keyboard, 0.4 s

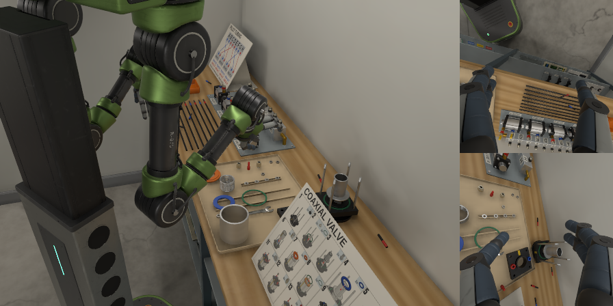R 116 643 1070, 50 60 62, 72 -69 9, 90, tips 0 -54 146, 12 54 147, -12 53 147. L -340 689 1368, 0 100 0, -46 0 89, 126, tips 0 75 145, 12 -74 147, -12 -74 147. Base. Camera 1780, 0 55 83, 100 -1 0

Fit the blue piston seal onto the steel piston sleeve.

R> a53 f5 s3 i4 e22 j30
